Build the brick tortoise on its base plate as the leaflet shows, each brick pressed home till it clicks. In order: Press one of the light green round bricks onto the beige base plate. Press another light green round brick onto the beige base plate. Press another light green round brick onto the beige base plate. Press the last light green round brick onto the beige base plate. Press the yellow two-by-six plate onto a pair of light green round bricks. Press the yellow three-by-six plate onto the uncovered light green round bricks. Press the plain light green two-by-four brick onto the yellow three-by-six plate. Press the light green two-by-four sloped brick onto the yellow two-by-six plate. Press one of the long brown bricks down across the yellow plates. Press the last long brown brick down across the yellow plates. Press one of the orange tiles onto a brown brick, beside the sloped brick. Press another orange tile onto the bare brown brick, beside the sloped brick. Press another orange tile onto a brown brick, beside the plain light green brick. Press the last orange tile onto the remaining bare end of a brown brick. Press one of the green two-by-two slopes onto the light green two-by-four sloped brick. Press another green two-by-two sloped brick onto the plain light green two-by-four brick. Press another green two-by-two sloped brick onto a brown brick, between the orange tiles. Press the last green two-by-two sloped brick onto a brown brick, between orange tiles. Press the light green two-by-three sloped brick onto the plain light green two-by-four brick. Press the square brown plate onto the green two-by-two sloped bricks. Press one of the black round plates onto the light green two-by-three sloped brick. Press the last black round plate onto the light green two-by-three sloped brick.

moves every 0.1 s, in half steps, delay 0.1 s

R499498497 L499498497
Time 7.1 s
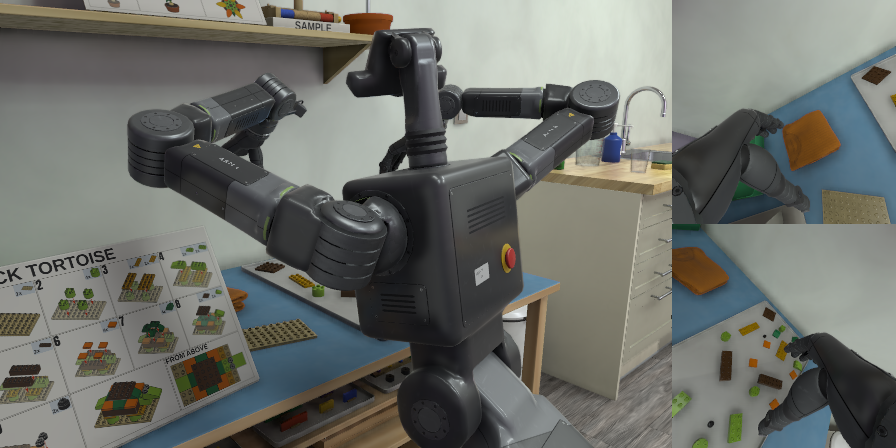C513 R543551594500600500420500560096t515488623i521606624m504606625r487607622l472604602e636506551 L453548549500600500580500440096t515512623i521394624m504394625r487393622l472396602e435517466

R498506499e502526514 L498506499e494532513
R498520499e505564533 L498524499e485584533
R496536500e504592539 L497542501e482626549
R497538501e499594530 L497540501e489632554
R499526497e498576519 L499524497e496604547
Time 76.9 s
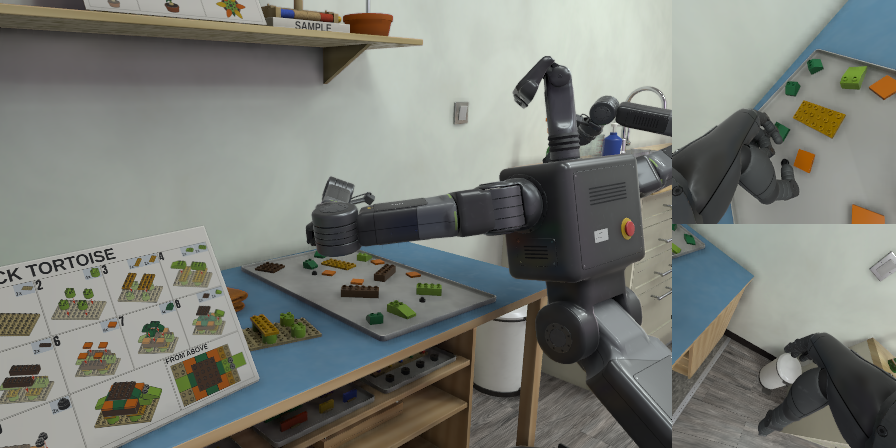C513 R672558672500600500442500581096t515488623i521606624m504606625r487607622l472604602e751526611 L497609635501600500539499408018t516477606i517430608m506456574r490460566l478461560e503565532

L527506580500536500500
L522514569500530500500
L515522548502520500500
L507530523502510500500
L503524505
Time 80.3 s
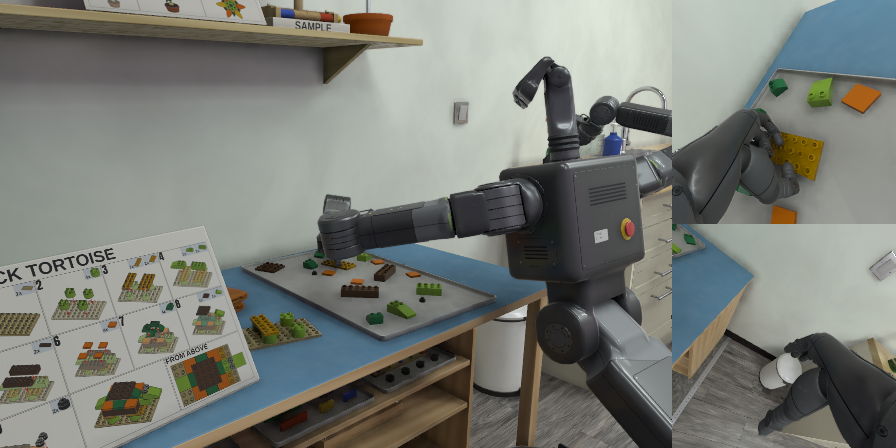C513 R672558672500600500442500581096t515488623i521606624m504606625r487607622l472604602e751526611 L503622652500600500514500401015t517475607i518433608m507456568r490460561l479460555e506572550

L500492498i501509496m500500497r500499497l500500498
L500482498
L500464500e496480501
L500448492m500499498r499499499l500499499e494472493
L497434478500504500500
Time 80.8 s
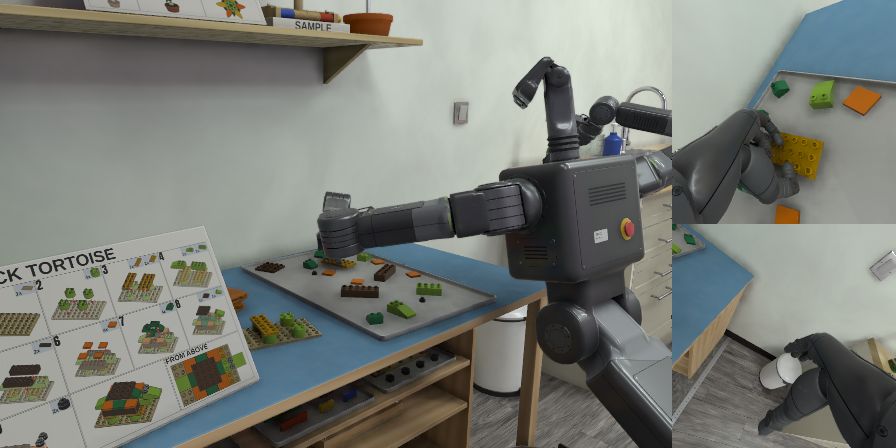C513 R672558672500600500442500581096t515488623i521606624m504606625r487607622l472604602e751526611 L503618652500600500514500401015t517475607i518433608m507456565r490459557l479460552e505569549

L489440451500510500500
L480460416500516498500r500499499l500499499
L474482389500520498500
L472494379500522500500
L472496379500522500500
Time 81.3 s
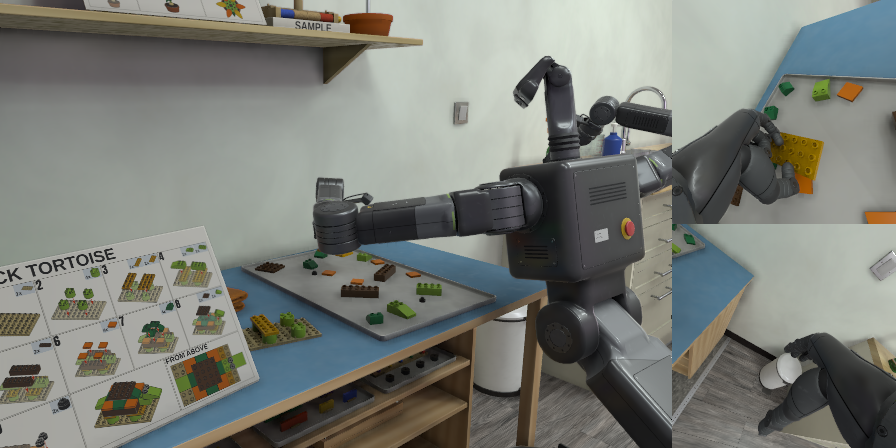C513 R672558672500600500442500581096t515488623i521606624m504606625r487607622l472604602e751526611 L499608638500600500505500400016t517475607i518433608m507455563r490458556l478458551e503566536

L474498381500520500500
L474498381500520498500
L472500379500518498500
L472500381500516498500
L472498379500516500500
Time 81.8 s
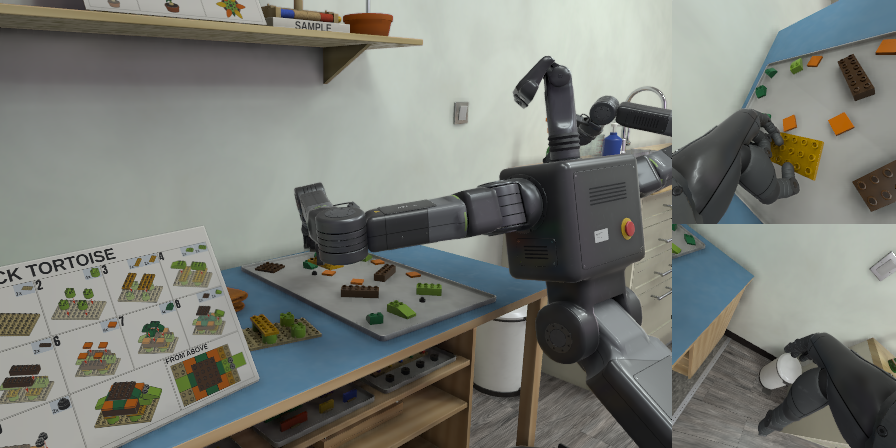C513 R672558672500600500442500581096t515488623i521606624m504606625r487607622l472604602e751526611 L493608609500600500488500401016t517475607i518433608m507455563r490458556l478458551e505562510

L472498381498516500500
L472498381498514500500
L473498383500512498500
L473500383500510498500
L473500383500510500500
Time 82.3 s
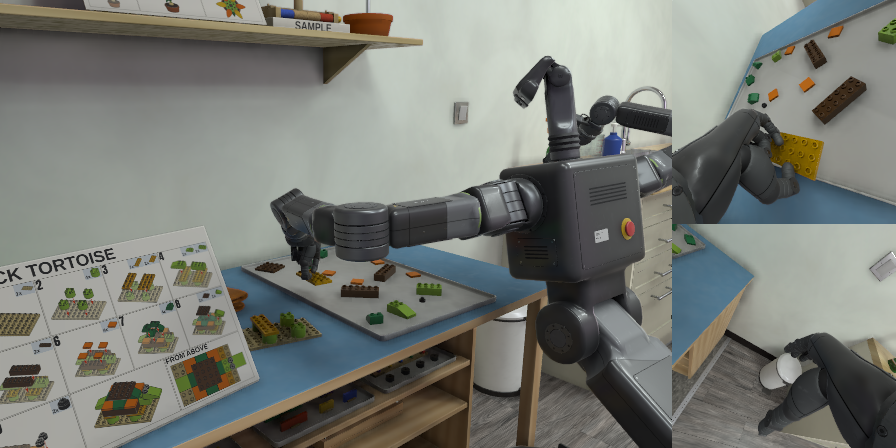C513 R672558672500600500442500581096t515488623i521606624m504606625r487607622l472604602e751526611 L486608579500600500476500403016t517475607i518433608m507455563r490458556l478458551e514555489

L472500381498510500500e541474447
L472500381498508500500e539484454
L473500387500506500500e533486464
L476502397500506500500
L479508410
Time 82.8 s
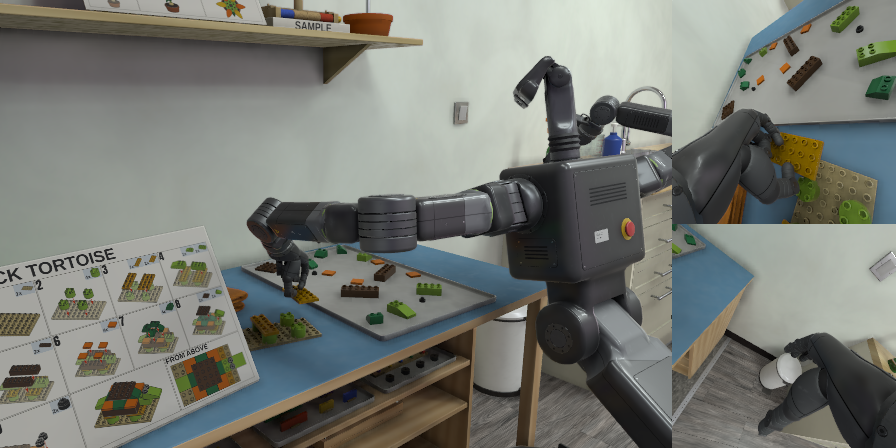C513 R672558672500600500442500581096t515488623i521606624m504606625r487607622l472604602e751526611 L479608550500600501469501405016t517475607i518433608m507455563r490458556l478458551e524548477

L484516434
L491522461
L496522482
hold
hold
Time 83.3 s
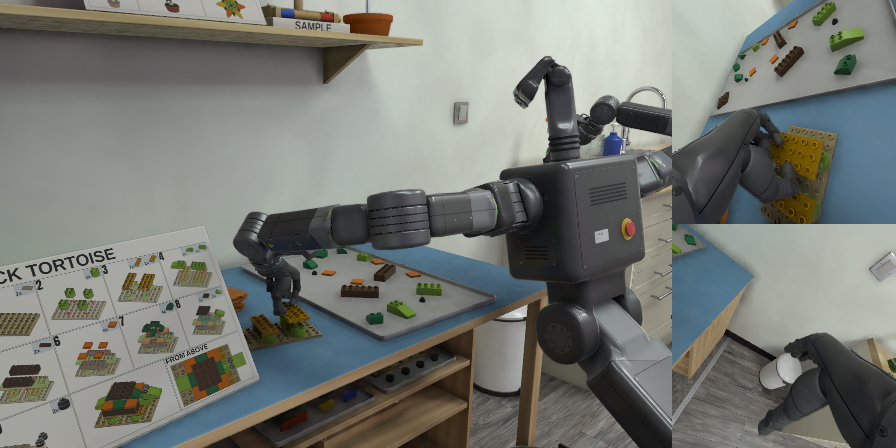C513 R672558672500600500442500581096t515488623i521606624m504606625r487607622l472604602e751526611 L476612535500600501468501405016t517475607i518433608m507455563r490458556l478458551e527546474

hold
L500498502
hold
L501500504
L501500506
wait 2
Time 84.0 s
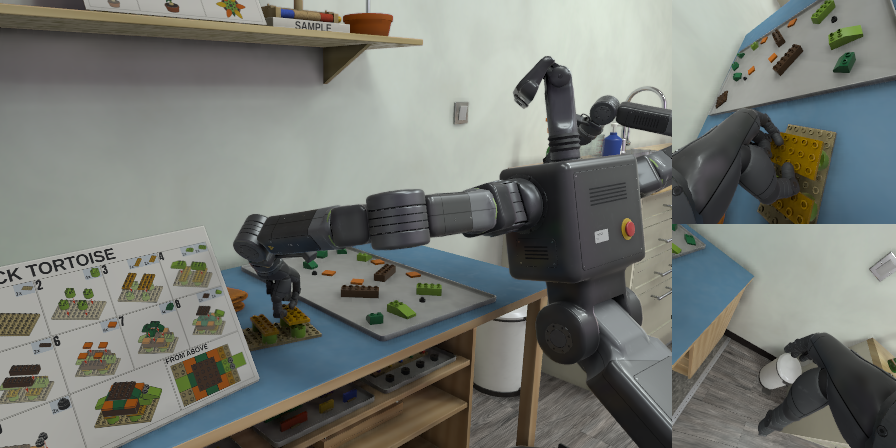C513 R672558672500600500442500581096t515488623i521606624m504606625r487607622l472604602e751526611 L476613536500600500468500405016t517475607i518433608m507455563r490458556l478458551e527546474

hold
L510502506500502500500
L519508510500504498500
L516508508
L507506504
L500504502
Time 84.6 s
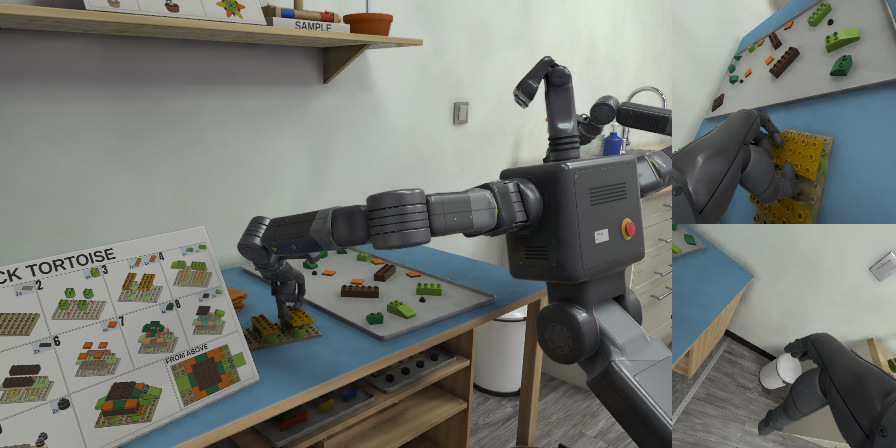C513 R672558672500600500442500581096t515488623i521606624m504606625r487607622l472604602e751526611 L478614537500600500466500406016t517475607i518433608m507455563r490458556l478458551e527546474

L500506500
L500506500
L500508500
L500510502501500498500
L500514502
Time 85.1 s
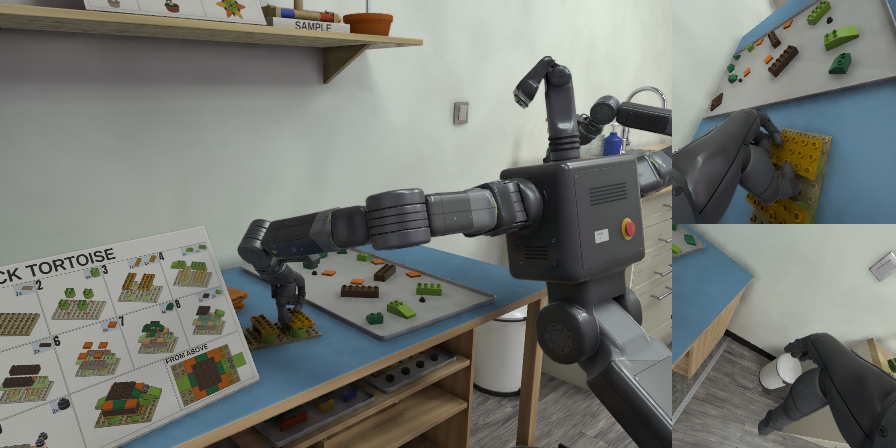C513 R672558672500600500442500581096t515488623i521606624m504606625r487607622l472604602e751526611 L478616537501600501466501406016t517475607i518433608m507455563r490458556l478458551e527546474

L499518502501500496500
L499522502
L499524502499502496500
L500528502499502496500
L500528502499500496500
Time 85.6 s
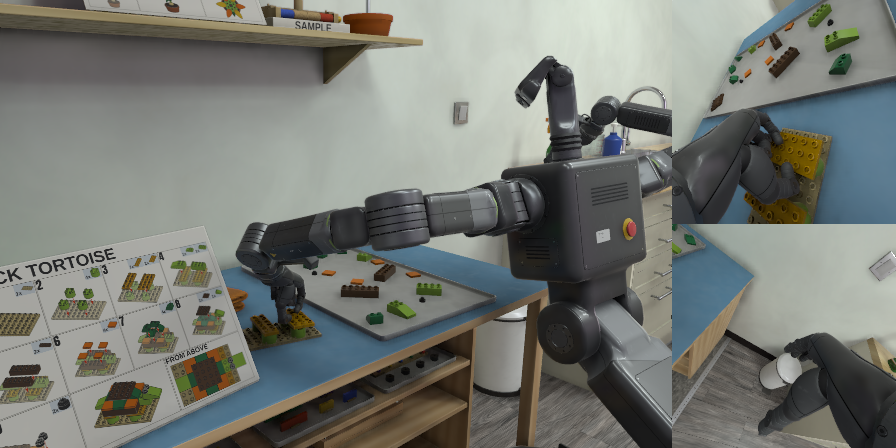C513 R672558672500600500442500581096t515488623i521606624m504606625r487607622l472604602e750526611 L478616537503600502466503406016t517475605i518432607m507455563r490458556l478458551e526547475

hold
hold
L500510502t500493499i501508499r500499500
L500502502t500498500i500503500
L500498502t500501500i500499500r500501500
L500498500r500501500
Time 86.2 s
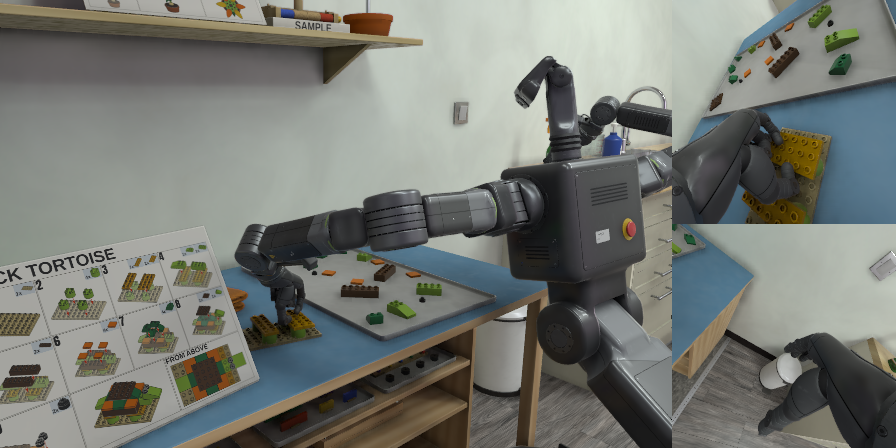C513 R672558672500600500442500581096t515488623i521606624m504606625r487607622l472604602e750526611 L478617537504600502466503406016t517475606i518432607m507455563r490457556l478458551e526547475

L500494500
L500488502
L500476502
L500462502t500501500i500499500m500501504r500501502l500501501
L500438502i499499501m500500506r500501506l501502505
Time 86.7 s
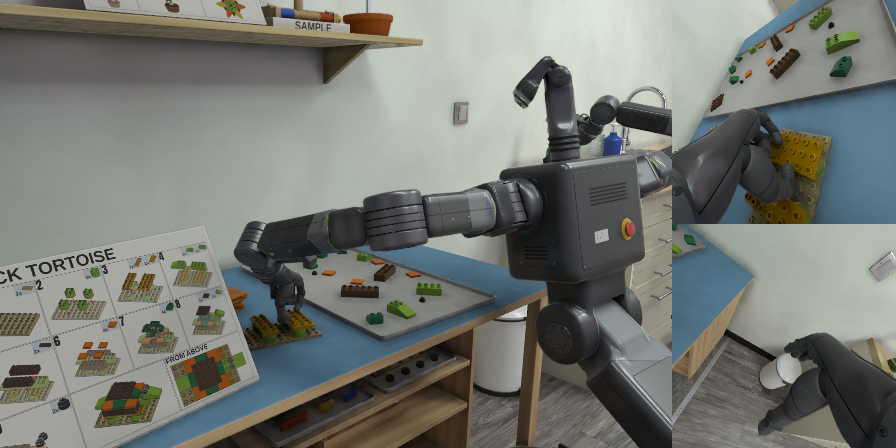C513 R672558672500600500442500581096t515488623i521606624m504606625r487607622l472604602e751526610 L478615537504600502466503406017t517476606i518431607m507455563r490458556l478458551e526547475

L500424502t499501501i499499501m500500506l500502504
L500442502m500500506l501502504
L500474500m500501505r500500502l500501504
Lm500501504r500500502l501500504
Lr500500502
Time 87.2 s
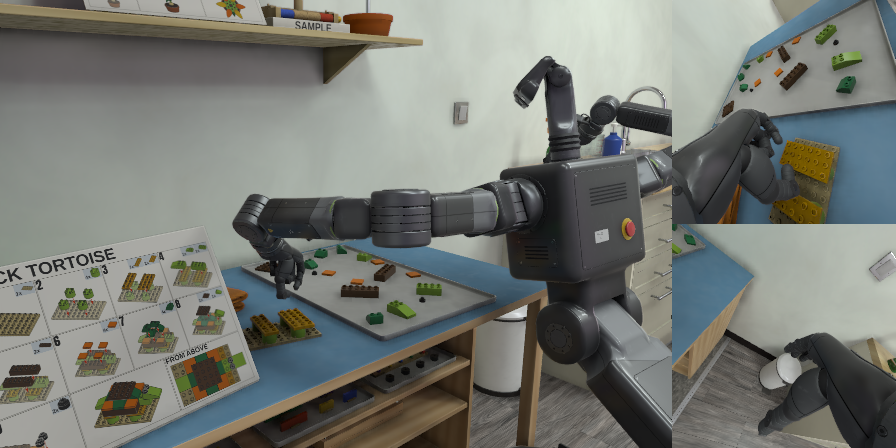C513 R672558672500600500442500581096t515488623i521606624m504606625r487607622l472604602e751526611 L478602537504600502466503406019t517477606i517430608m507456572r490459562l479461556e528545473

L500500502r500500502
Lr500500502
Li500499500m500500501
Lt501502504i499496506
Lt501511513i498485514
Lt502524517i498473516
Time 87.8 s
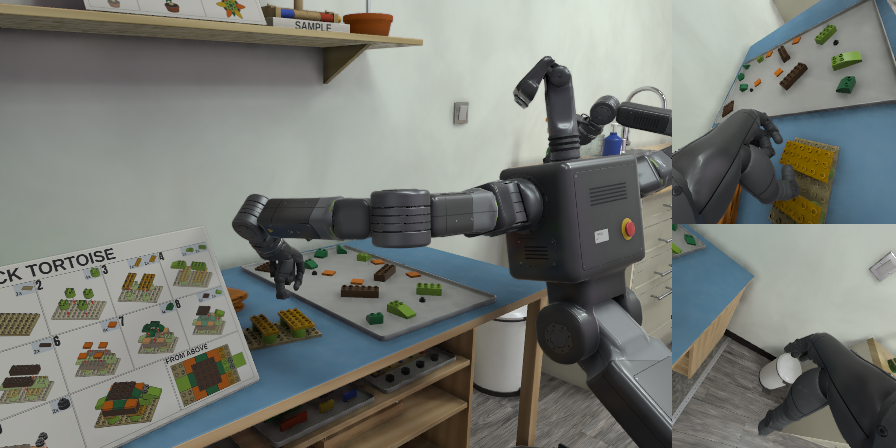C513 R672558672500600500442500581096t515488623i521606624m504606625r487607622l472604602e751526611 L478602537504600502466503406024t517479611i516424615m507457574r490460566l479461559e528546473

Lt498531512i499471509
Lt499524505i501481502
Lt498512500i501492499
Lt499505499
Li500499500
hold
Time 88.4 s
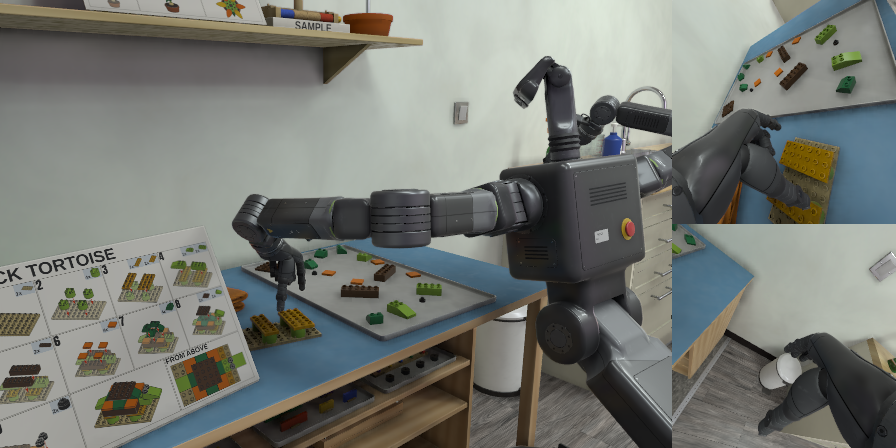C513 R672558672500600500442500581096t515488623i521606624m504606625r487607622l472604602e751526611 L478602537504600502466503406071t516511623i515394624m507457574r490460566l479461559e528546473

hold
hold
L508498506500508500500t499493501i500503501
L515498513500516500500t500487502i500508502
L525500519500524500500t500484501i500511502
L532500523500530500500t500487500i500512501
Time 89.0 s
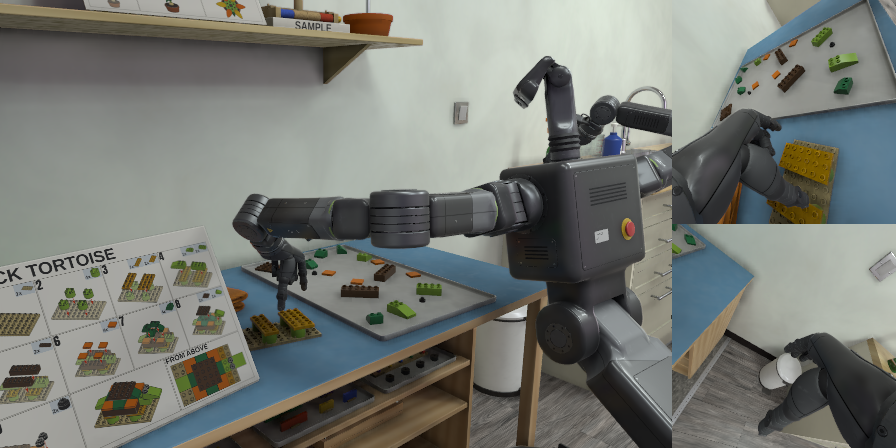C513 R672558672500600500442500581096t515488623i521606624m504606625r487607622l472604602e751526611 L479602537504600502462503408064t515506624i515397625m507457574r490460566l479461559e527546474

L537500526500536500500t500490500i500511500
L540500530500540500500t500489500i500510500
L540500530500540500500t500491500i500510500
L542500529498540500500i500510500
L542500529498540500500i500509500
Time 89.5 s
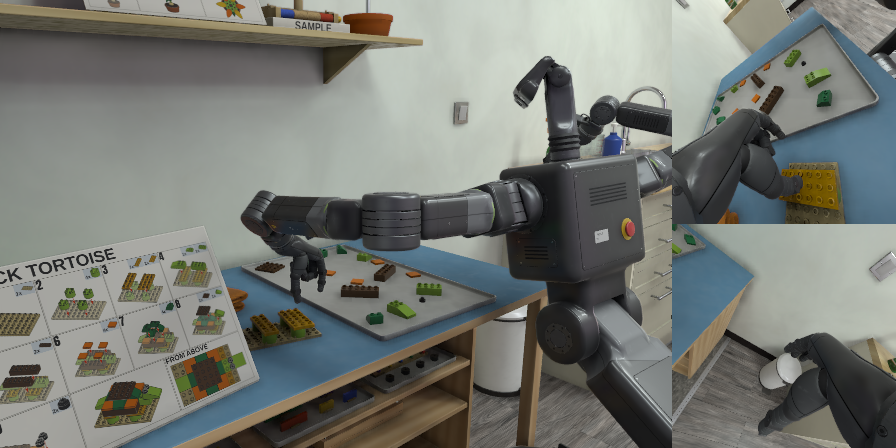C513 R672558672500600500442500581096t515488623i521606624m504606625r487607622l472604602e751526611 L488603544504600501436503423036t515487625i515415626m507457574r490460566l479461559e524548477

L542500531500542500500t500498500i500504500
L542500529500542500500t500498500i500502500
L542500529500540500500t500497500i500506499m500500499
L542500529500540500500t500499500i500501500m499500500
L542500529500540500500
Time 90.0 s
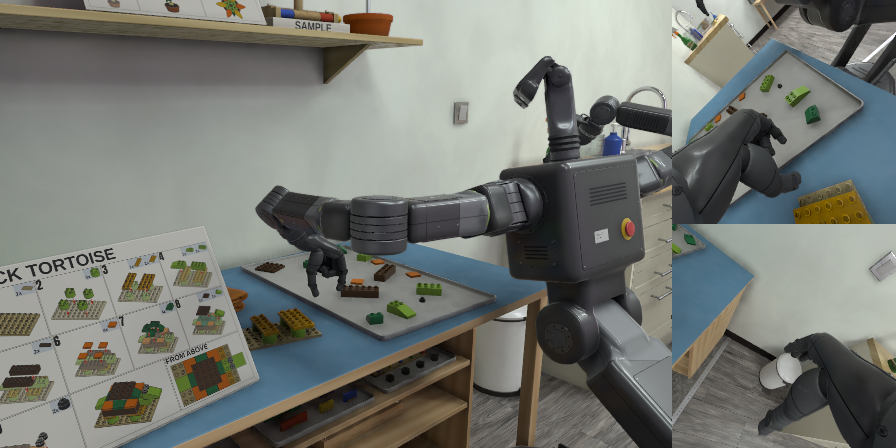C513 R672558672500600500442500581096t515488623i521606624m504606625r487607622l472604602e751526611 L498603550503600499414502450028t515483624i515424626m507457574r490460566l479461559e519550482

L542500529500540500500
L542500529500540500500
L542500529500542500500m501500500
L542500529500542500500
L542502529500542500500
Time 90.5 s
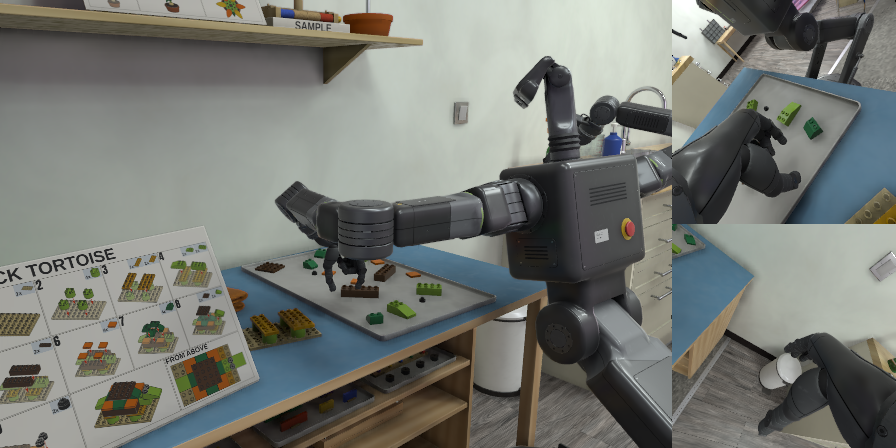C513 R672558672500600500442500581096t515488623i521606624m504606625r487607622l472604602e751526611 L509603557502600498402502482027t515483625i515424626m506457574r490460566l479461559e514554489

L542500529502540500500
L541500527502540500500
L541500527500540500500
L542500529500540500500
L542500529500540500500e481514550
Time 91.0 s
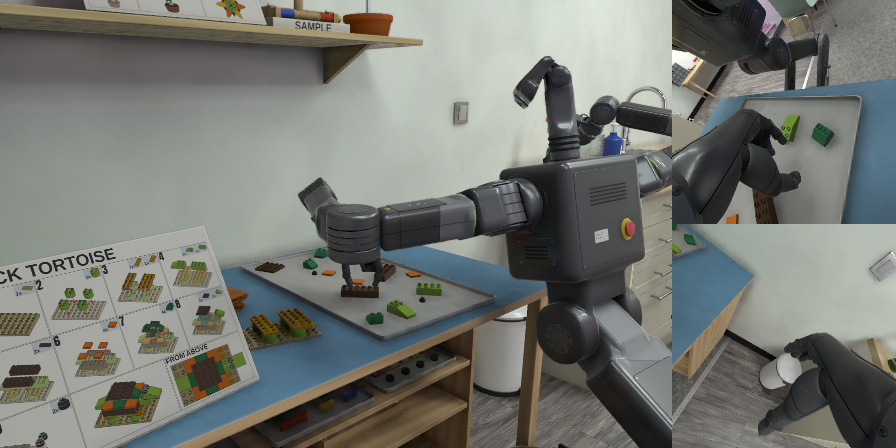C513 R672558672500600500442500581096t515488623i521606624m504606625r487607622l472604602e751526611 L519604564501600498401502517027t515483625i515424626m507457574r490460566l479461559e509559499

L541500527500542500500e482510554
L543500527500542500500
L543500527500542500500
L542502529502540500500
L541502527502540500500
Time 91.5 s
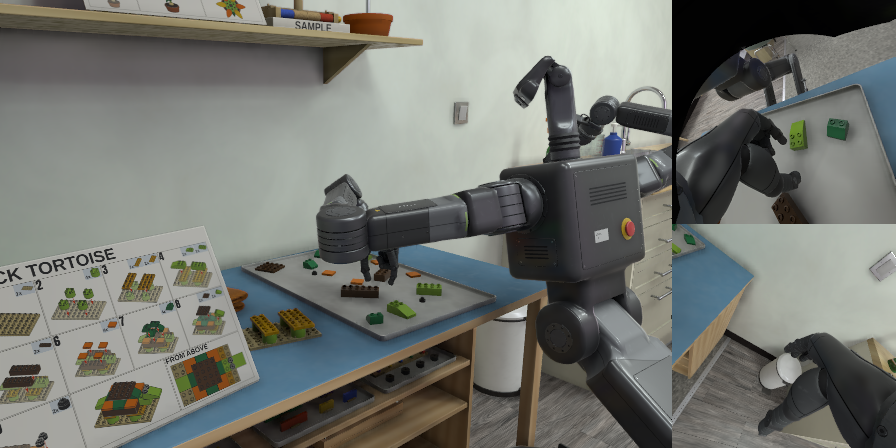C513 R672558672500600500442500581096t515488623i521606624m504606625r487607622l472604602e751526611 L529604571500600498413501550027t515483625i515424626m507457574r490460566l479461559e505563513

L541500527500540500500e490506564
L541500527500540500500e491496568
L541500527500540500500e494488569
L541500527502540500500e496486571
L541500527502542500500e498482572
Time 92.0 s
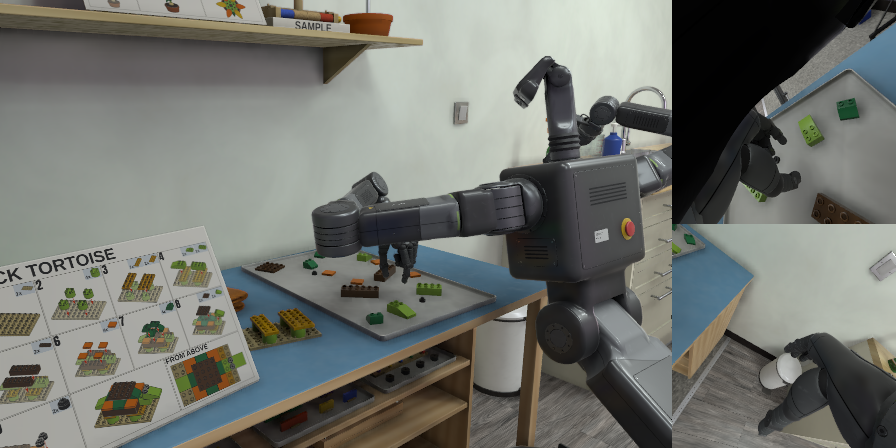C513 R672558672500600500442500581096t515488623i521606624m504606625r487607622l472604602e751526611 L539605578500600498435501576027t515483625i515424626m507457574r490460566l479461559e502564529

L541500527502540500500e503480573
L543500527500542500500e505476575
L541500527500540500500e510474576
L541500527500540500500e511472573
L541500527501540498500e517470574
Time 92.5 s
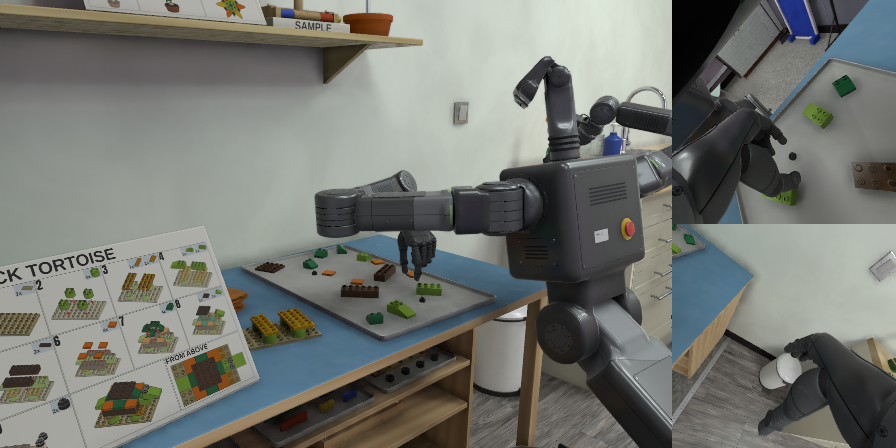C513 R672558672500600500442500581096t515488623i521606624m504606625r487607622l472604602e751526611 L550605585499600499466501594027t515483625i515424626m507457574r490460566l479461559e503558547

L541500525501542498500e521468573
L539502526502540500500e525468572
L538506524500538500500e529466569
L534508521500534500500e529468561
L529512518500528500500e526470551
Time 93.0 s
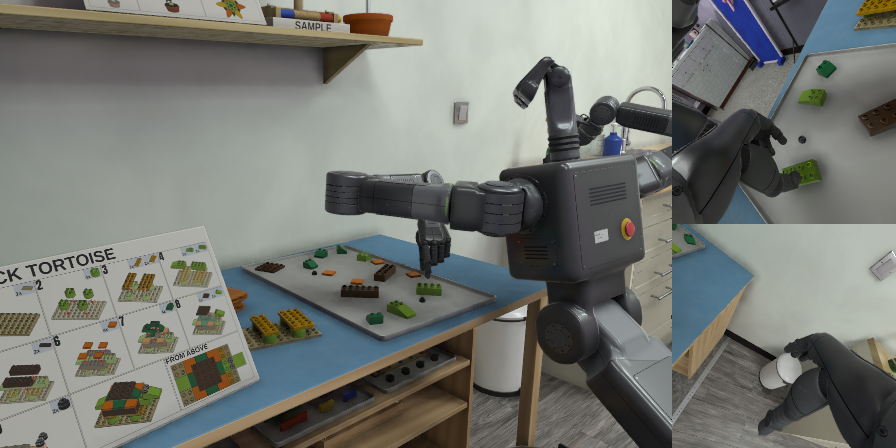C513 R672558672500600500442500581096t515488623i521606624m504606625r487607622l472604602e751526611 L560606591499600500499500600027t515483625i515424626m507457574r490460566l479461559e509551565

L519516512501520498500e521478536
L512520507501514498500e516488525
L505514503
hold
L500500498500500500500
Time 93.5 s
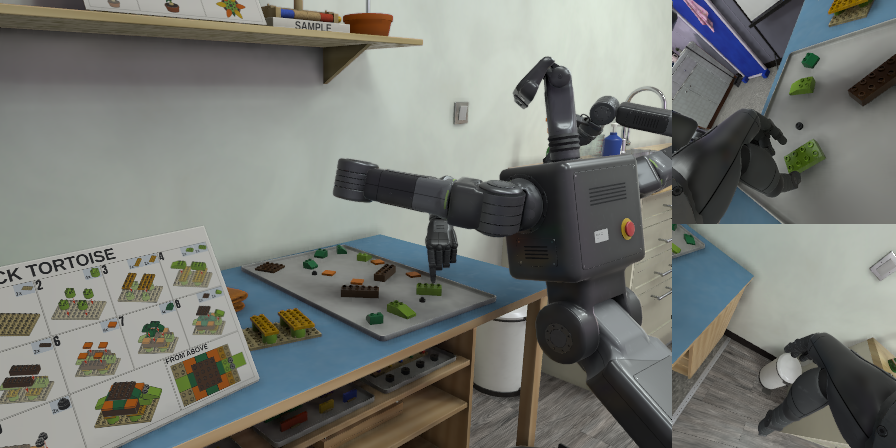C513 R672558672500600500442500581096t515488623i521606624m504606625r487607622l472604602e751526611 L564610595500600500516500599027t515483625i515424626m507457574r490460566l479461559e513546574

hold
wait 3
L499498494
hold
hold
hold
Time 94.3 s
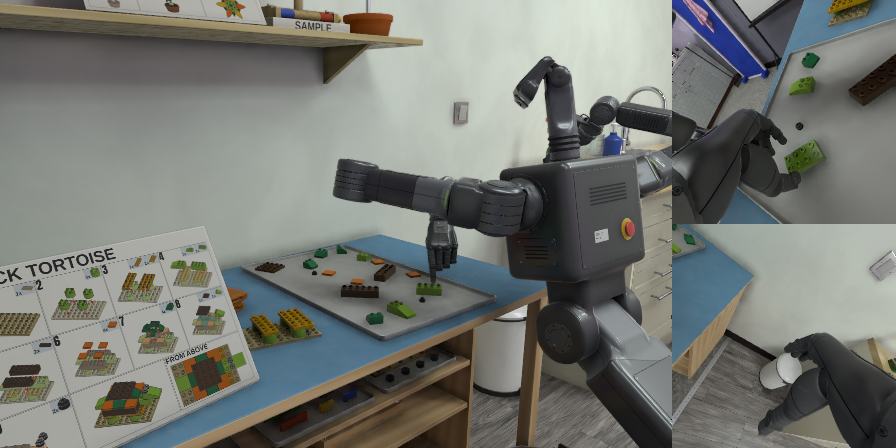C513 R672558672500600500442500581096t515488623i521606624m504606625r487607622l472604602e751526611 L564610594500600500516500599027t515483625i515424626m507457574r490460566l479461559e513546574

L498516499e503492503
L498532499e506490509
L498536499e506496509
L500528500t500497500i500504500
L500518498t500495500i500506500
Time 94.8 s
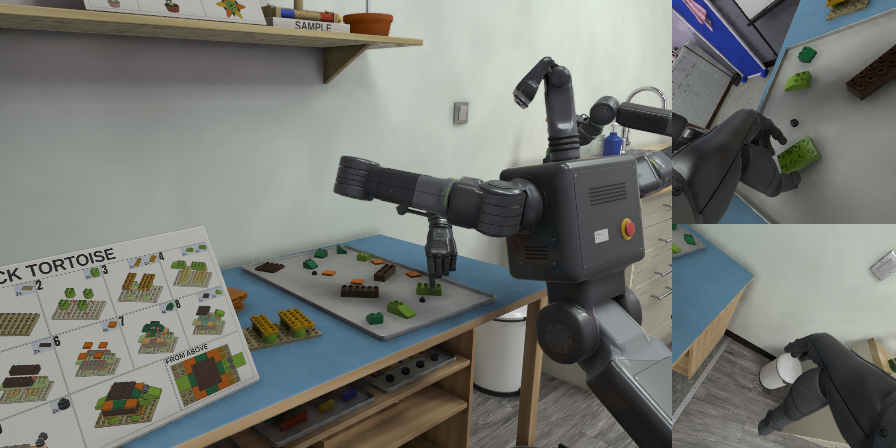C513 R672558672500600500442500581096t515488623i521606624m504606625r487607622l472604602e750526611 L564615594500600500516500599027t515483625i515424626m507457574r490460566l479461559e514545575

L500510498t500495500i500506500
L498504499t500495500i500507500
Lt500496500i500507500
Lt500496500i500507500
L500498498t500499499i500503499
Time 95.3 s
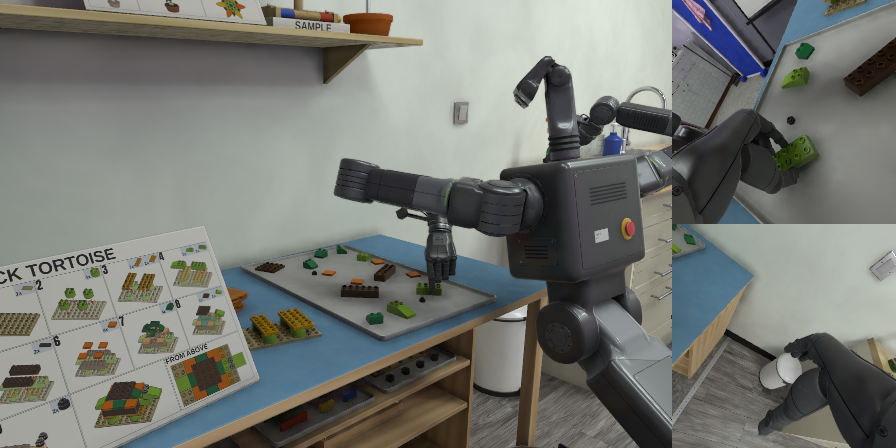C513 R672558672500600500442500581096t515488623i521606624m504606625r487607622l472604602e751526611 L564618594500600500516500599017t515477625i515433626m507457574r490460566l479461559e514547575

L500496498t501486497i502514496m500500498r500500499l500500499
Lt502474492i504526490m500500497r500500497l500500497
L500492500t503465487i505532485m500500497
L500486498i506532485m500500497r500500497
L500474498t503466487i506533485m500500497r500500497l501499498
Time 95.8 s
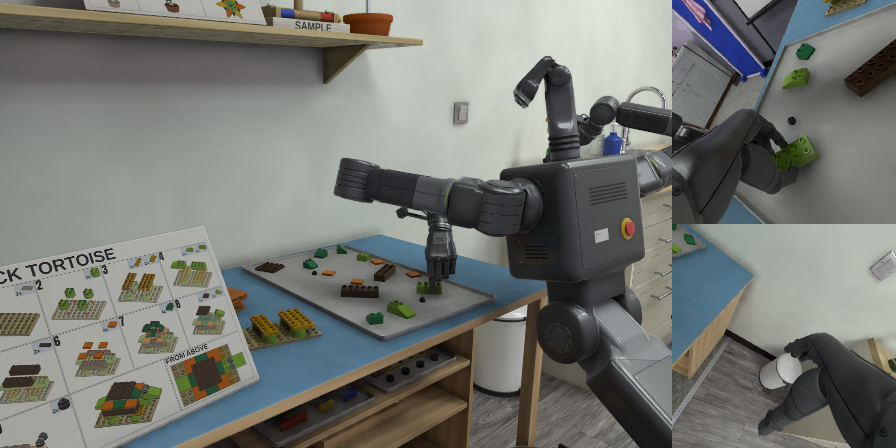C513 R672558672500600500442500581096t515488623i521606624m504606625r487607622l472604602e751526611 L564617594500600500516500599014t515475624i516435625m507457571r490460563l479461557e514547575

L497460497t504466487m500500497l501499498
L492448494500492500500m500500497r500500497l501499498
L488444491500484500500m500500497r500500497l500500498
L478458485500472500500e482474457
L471476480500464500500m500500497r500499498l500500498e477484448
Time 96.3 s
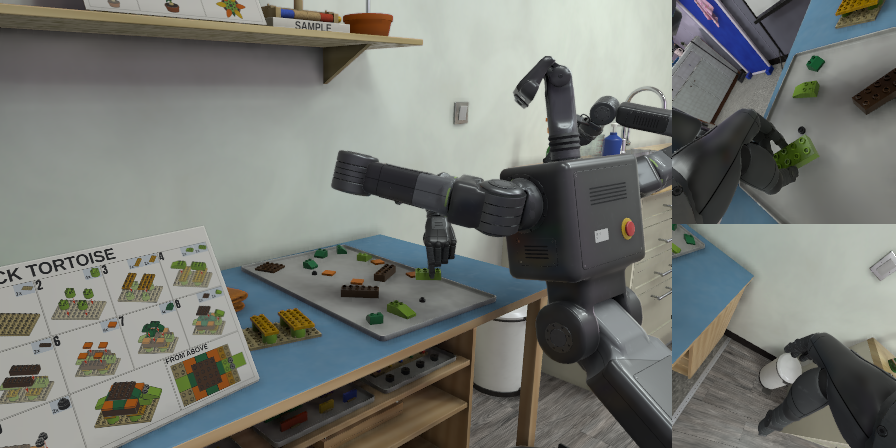C513 R672558672500600500442500581096t515488623i521606624m504606625r487607622l472604602e751526611 L563606593500600500509500600014t515475624i515435625m507457567r490460559l479460554e513542571

L466490477500458500500e473494438
L468494477500458500500
L468496477500458500500m500499498r499499499l500499499
L467498475500460500500
L465498475500460500500
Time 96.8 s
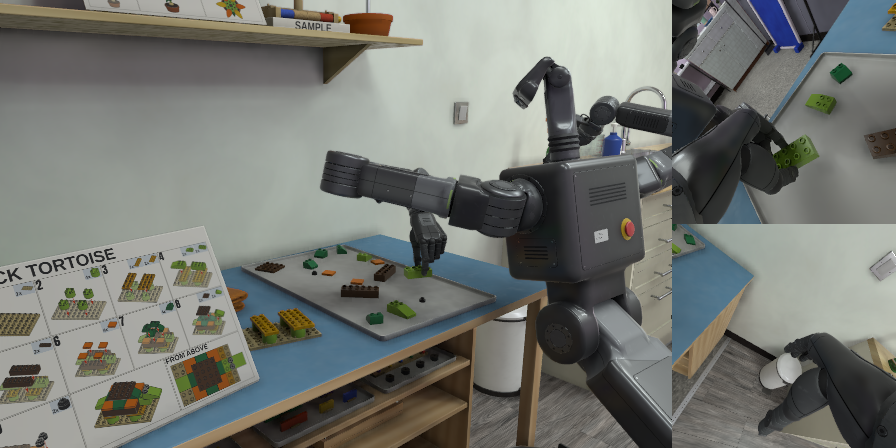C513 R672558672500600500442500581096t515488623i521606624m504606625r487607622l472604602e750526611 L555604588500600500474500597014t515475624i515435625m507456564r490458557l479459552e507540557

L468498477500458500500r500499499l500499499
L468498477500458500500e488502431
L468500477500458500500e493502434
L466500477500460500500
L468500477500460500500
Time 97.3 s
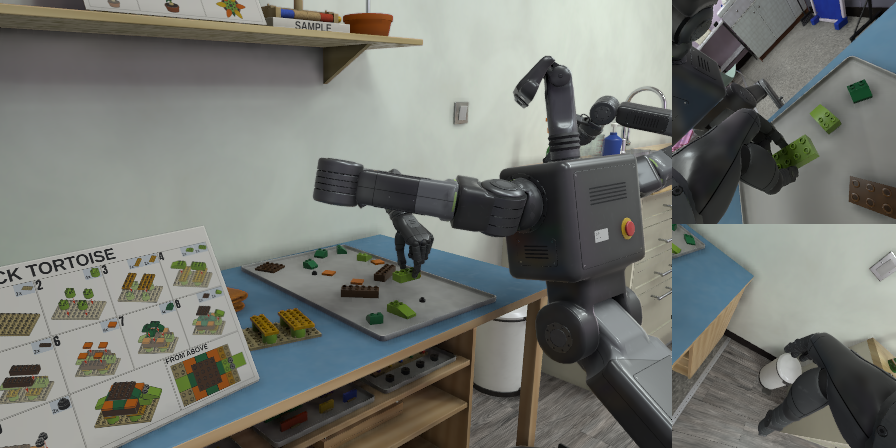C513 R672558672500600500442500581096t515488623i521606624m504606625r487607622l472604602e751526611 L547604583500600500442500582015t515475624i515435625m507456563r490457556l478458551e503542540

L468500477500460500500
L468498479500458500500
L466498479500458500500
L466498477500458500500
L468498477500460500500
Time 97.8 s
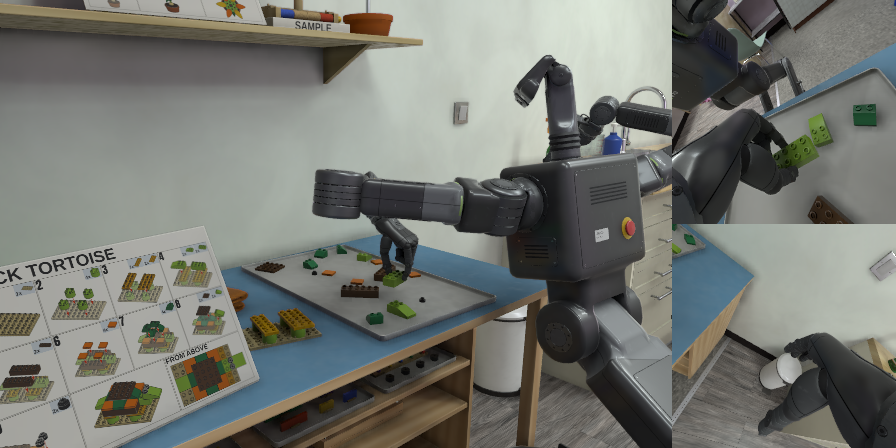C513 R672558672500600500442500581096t515488623i521606624m504606625r487607622l472604602e751525611 L539604577500600500418500557015t515475624i515435625m507456563r490457556l478458551e503545523

L468498477500460500500
L468498479500458502500
L468498479500458502500
L468498479500458500500
L466500477500458500500
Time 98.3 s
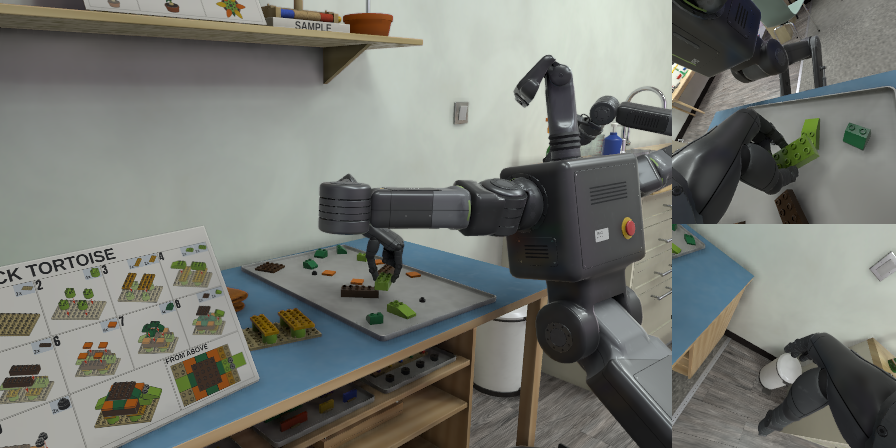C513 R672558672500600500442500581096t515488623i521606624m504606625r487607622l472604602e751525611 L531604572500600500403500525015t515475624i515435625m507456563r490457556l478458551e506548508

L466500477500458500500
L468500479500460500500
L468498479500460500500
L468498479500460500500
L468498479498458500500
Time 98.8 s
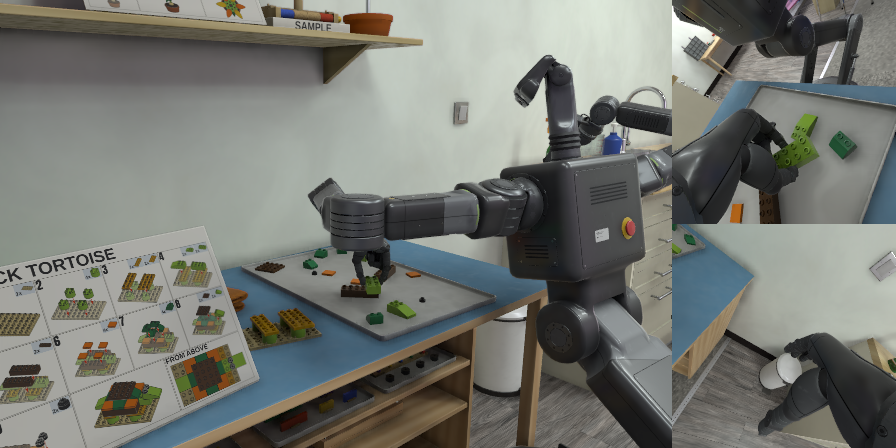C513 R672558672500600500442500581096t515488623i521606624m504606625r487607622l472604602e751525611 L523604566500600500401500490015t515475624i515435625m507456563r490457556l478458551e511552494

L468500479498458500500
L468500479500458500500e531520458
L468498479500460500500e531522458
L466498479500458500500e532522462
L466498479500458500500e531518464
